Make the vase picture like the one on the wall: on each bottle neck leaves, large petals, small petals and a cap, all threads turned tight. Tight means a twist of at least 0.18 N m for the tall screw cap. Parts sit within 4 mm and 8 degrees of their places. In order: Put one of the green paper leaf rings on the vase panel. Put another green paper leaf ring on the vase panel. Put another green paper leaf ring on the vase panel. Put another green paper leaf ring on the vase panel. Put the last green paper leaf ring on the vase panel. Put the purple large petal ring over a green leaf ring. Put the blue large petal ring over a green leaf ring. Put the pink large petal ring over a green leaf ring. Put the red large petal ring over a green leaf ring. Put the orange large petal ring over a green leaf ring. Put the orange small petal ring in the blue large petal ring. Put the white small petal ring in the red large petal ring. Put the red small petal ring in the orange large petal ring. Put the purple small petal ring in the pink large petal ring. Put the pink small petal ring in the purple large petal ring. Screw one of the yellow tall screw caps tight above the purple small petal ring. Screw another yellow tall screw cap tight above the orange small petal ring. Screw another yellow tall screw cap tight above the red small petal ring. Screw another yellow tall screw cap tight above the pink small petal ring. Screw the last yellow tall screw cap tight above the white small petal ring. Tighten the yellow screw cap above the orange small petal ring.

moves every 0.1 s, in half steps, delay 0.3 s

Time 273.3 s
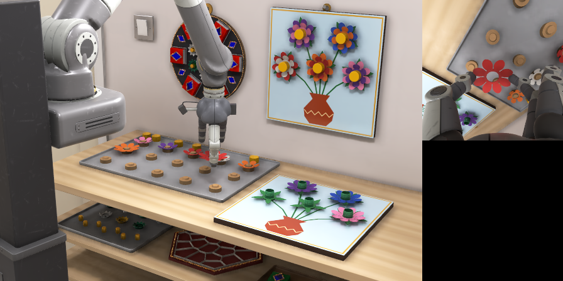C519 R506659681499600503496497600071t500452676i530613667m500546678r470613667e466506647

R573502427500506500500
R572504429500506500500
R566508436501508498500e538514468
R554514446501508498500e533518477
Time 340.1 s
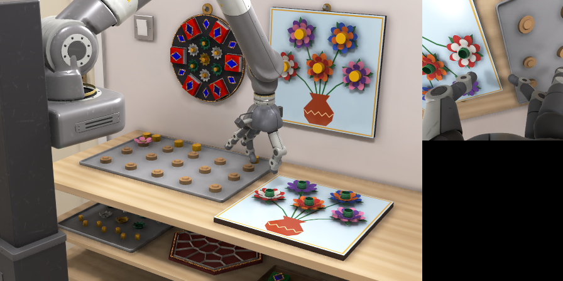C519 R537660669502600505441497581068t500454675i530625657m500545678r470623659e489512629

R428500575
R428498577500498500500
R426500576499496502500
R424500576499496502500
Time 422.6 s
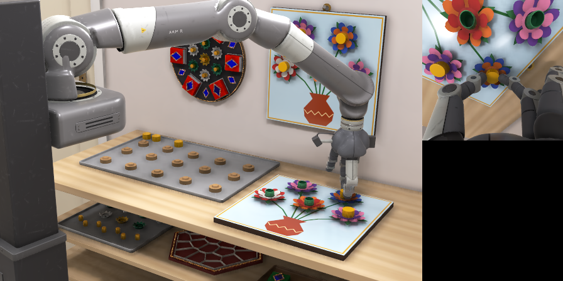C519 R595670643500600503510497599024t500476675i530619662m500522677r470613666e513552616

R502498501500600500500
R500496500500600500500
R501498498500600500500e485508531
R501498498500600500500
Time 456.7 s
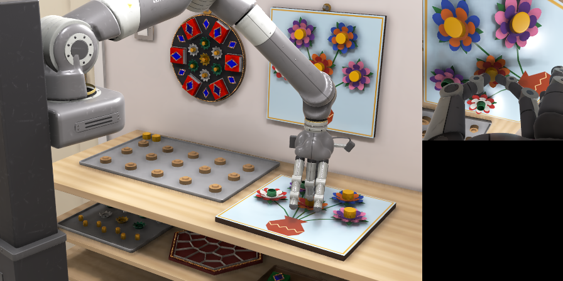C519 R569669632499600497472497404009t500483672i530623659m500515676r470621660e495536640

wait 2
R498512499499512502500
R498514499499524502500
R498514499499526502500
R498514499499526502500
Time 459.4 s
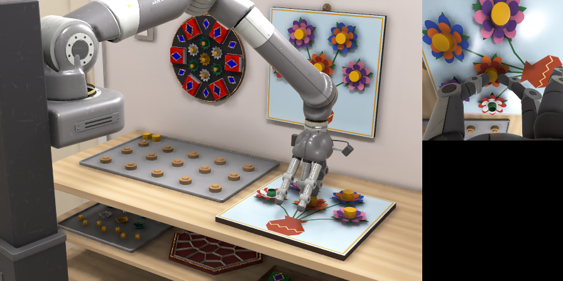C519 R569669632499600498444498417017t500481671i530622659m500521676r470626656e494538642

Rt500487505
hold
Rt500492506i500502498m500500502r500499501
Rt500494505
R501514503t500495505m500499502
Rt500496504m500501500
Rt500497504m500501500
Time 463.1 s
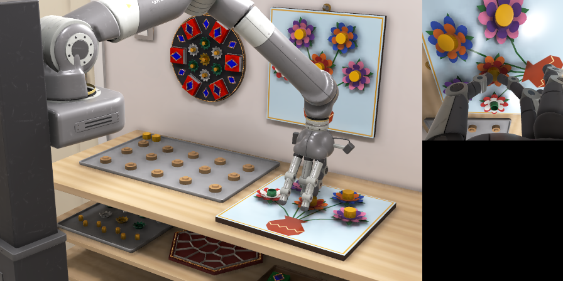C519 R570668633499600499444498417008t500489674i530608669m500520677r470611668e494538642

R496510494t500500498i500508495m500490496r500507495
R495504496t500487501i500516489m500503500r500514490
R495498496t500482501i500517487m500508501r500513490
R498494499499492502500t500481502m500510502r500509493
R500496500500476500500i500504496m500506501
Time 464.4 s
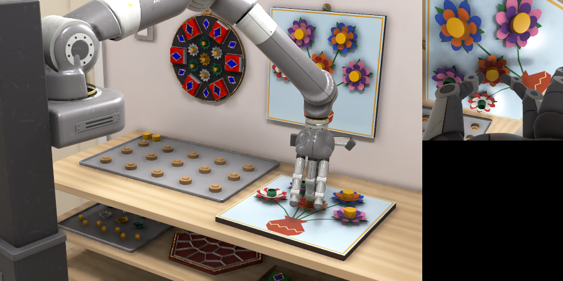C519 R569668633499600498472497404034t500470676i530624657m500527678r470625657e495535639

R500506500
R500504500
hold
hold
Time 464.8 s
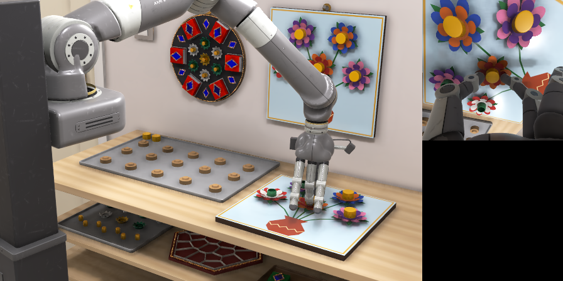C519 R569670633499600498472497404034t500470676i530623659m500527678r470625657e495537639

hold
Rt500505500i500502498m500495500
hold
Rt500501500m500495500
Rt500503499i500502498m500496499
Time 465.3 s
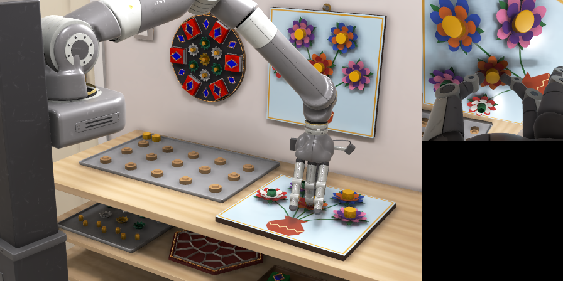C519 R569671633499600498472497404034t500470676i530623659m500527678r470625657e495537639

Rt500511496i500499500m500484494r500497502
Rt500520493i500497503m500472488r500494505
Rt500527489i500494505m500463482r500493506
Ri500494505r500492506
Rt500527489i500493505r500492506
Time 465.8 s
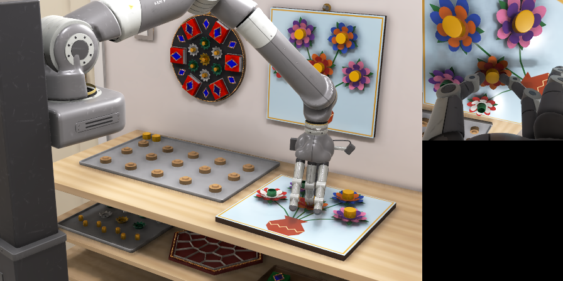C519 R569671633499600498472497404029t500472676i530621661m500524678r470624658e495537639

Ri500494504r500492506
Ri500495503r500492505
Ri500494504m500464483r500492505
Ri500494504r500492505
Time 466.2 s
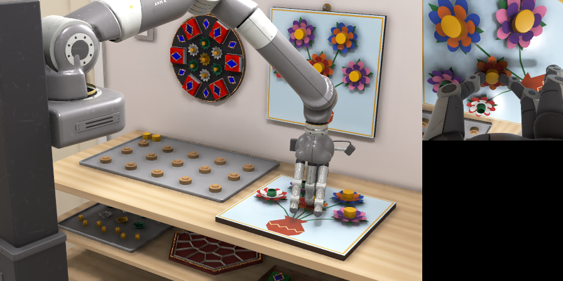C519 R569671632499600498472497404025t500474676i530613667m500522677r470614665e496537639

Rt500513495i500498501m500481493r500499501
Rt500500499i500503498m500499500r500505497
Rt500498500m500501500
Rt500498500m500502500
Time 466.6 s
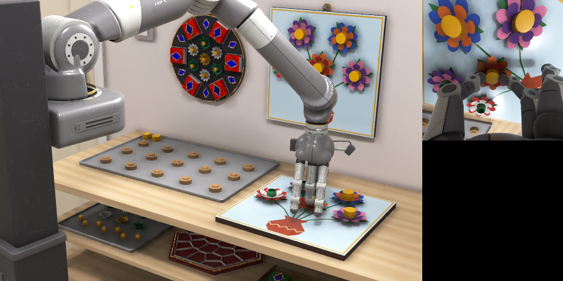C519 R569671632499600497472497404025t500474676i530606671m500522677r470605671e495537639

Rt500497500m500502500r500501499
hold
Rm500501499
hold
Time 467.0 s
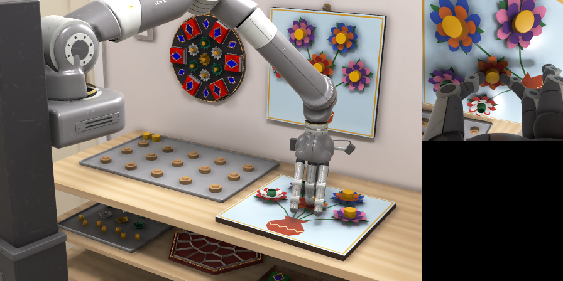C519 R569671633499600498472497404030t500471676i530608670m500525678r470609669e495537639

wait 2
R500498500500502500500
R500494500500506500500
R500492500500518500500i500506496m500501501r500505497
R500494500500534500500i500511492r500510493
R500498500500548500500i500510492m500502501r500511491
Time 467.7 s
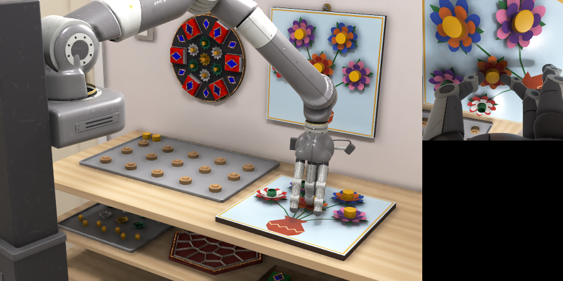C519 R569670633499600498471497404034t500469676i530608670m500526677r470609669e495537639

R498500499500556500500i500508494r500509493
R500504500500550500500i500507494r500506495
R500504500500538500500r500504497
R500504500500524500500i500503497
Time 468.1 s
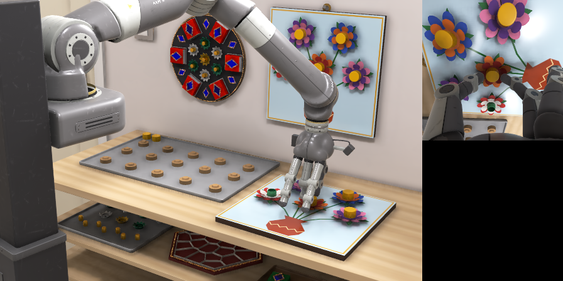C519 R569669633498600498444498417035t500469676i530618663m500528678r470619662e494538641

R498506499500510500500
R500504500
hold
hold
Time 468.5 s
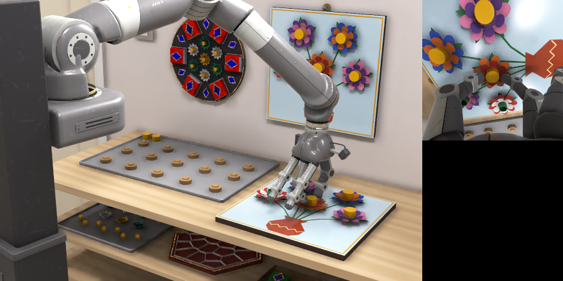C519 R569670633498600499425498434035t500469676i530624658m500528678r470625657e493541644

hold
Rt500505500m500495500
R501500498
Rt500505500m500495500
Rt500501500m500495500
Rt500505499i500499501m500492498
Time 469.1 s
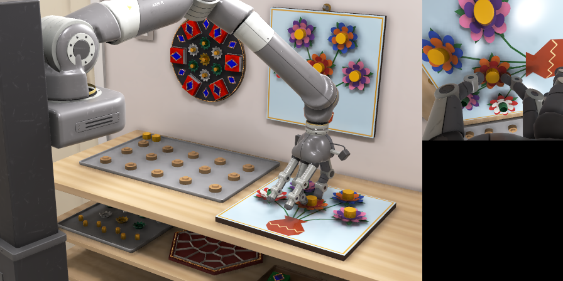C519 R569671633498600499425498434034t500470676i530624657m500527678r470625657e493541644

Rt500515495i500494505m500478492r500496503
Rt500524490i500493506m500466483r500493506
Rt500526488i500492506m500463481r500493506
Rt500527489i500492506m500463482r500492506
Ri500492506r500492506
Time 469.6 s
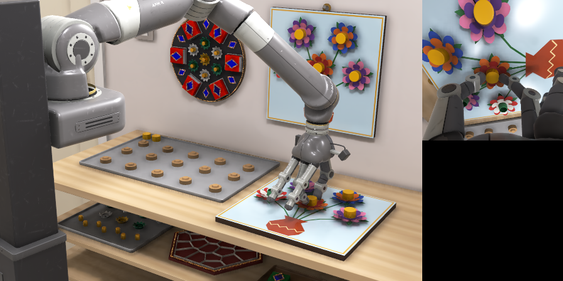C519 R569671633498600499425498434026t500473676i530623658m500523678r470623658e493541644

Rt500527489i500492505r500492506
Ri500492505r500492505
Ri500492505
Ri500492505
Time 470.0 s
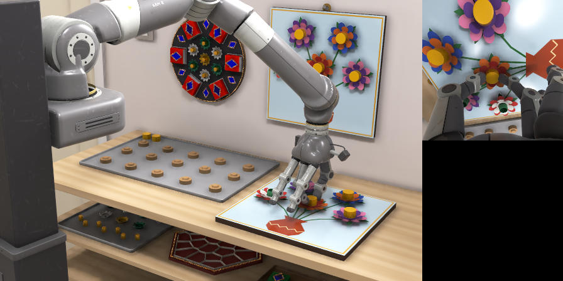C519 R569671633498600499424498434025t500474676i530613666m500522677r470614666e493541644

Ri500492504r500495503
Ri500494503r500494503
Rt500521492i500497501m500472488r500496502
Rt500507498i500502499m500490497r500501499
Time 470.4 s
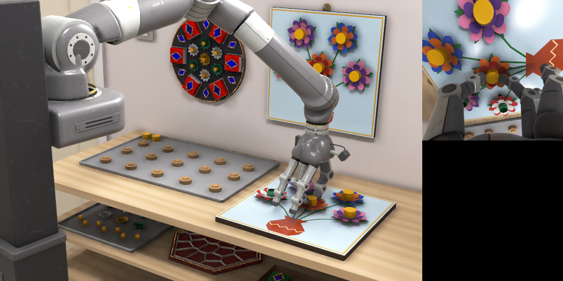C519 R569671633498600499425498434025t500474676i530603672m500522677r470605671e493541644

Rt500499500i500504498m500501500r500505497
Rt500498500m500502500
Rt500496500m500502500
hold
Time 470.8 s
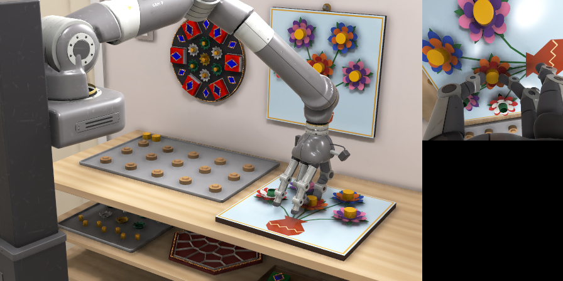C519 R569671633498600499425498434025t500474676i530598675m500522678r470601674e493541644

Rt500499500m500501500
hold
hold
R498498499503500497500i500511493m500501500r500510494
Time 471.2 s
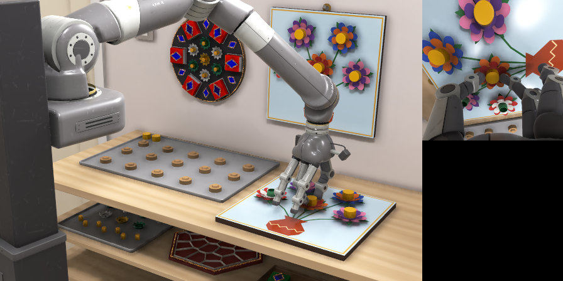C519 R569671632498600499425498434032t500470676i530601673m500525678r470605671e493541644

R498496499506500494500i500517489m500502500r500514491
Ri500518488r500514489
Rr500510492
Ri500507494
R500500500r500504497
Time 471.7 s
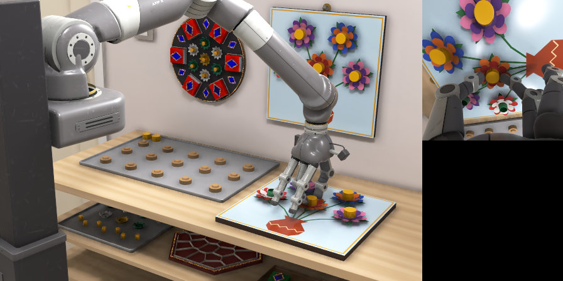C519 R569670632500600501425501434033t500470676i530610668m500526678r470614666e493539643

Rt500505500i500503497m500496500r500502498
Rm500495500r500501499
Rt500505500m500495500
Rt500500499m500495500
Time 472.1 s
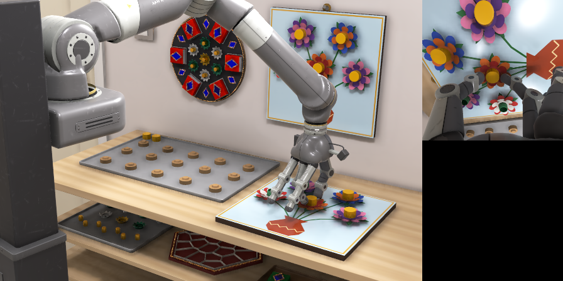C519 R569670632501600502425501434034t500470676i530623659m500528678r470624658e493539643

Rt500509497i500498502m500486495r500499500
Rt500519493i500494505m500473488r500496503
Rt500527489i500493506m500463481r500493505
Ri500492506m500464482r500494505
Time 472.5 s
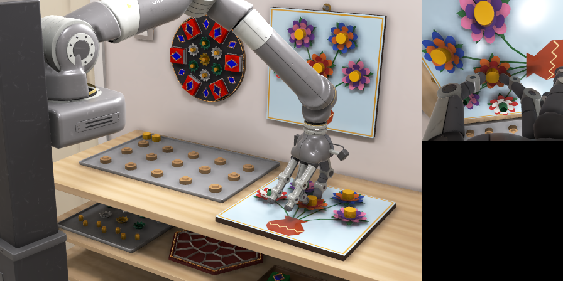C519 R569670632501600502425501434027t500473676i530624657m500523679r470623659e493539643

Ri500492506m500463482r500496503
Ri500492506r500498502
Ri500492505r500498501
R500502500500502500500i500492505r500498501
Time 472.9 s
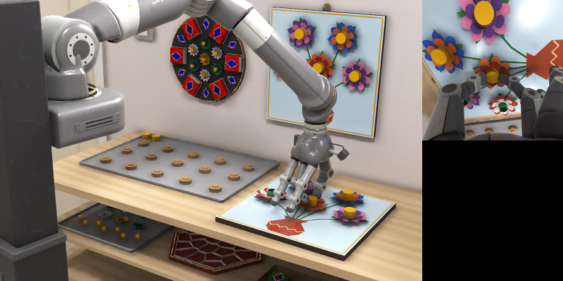C519 R569670632501600502425502434023t500475675i530616664m500522678r470611668e493539643

R500502500500512500500i500492505r500497502
R500502500498522499500i500492505r500495503
R500502500497526501500i500492504
R500502500499526502500
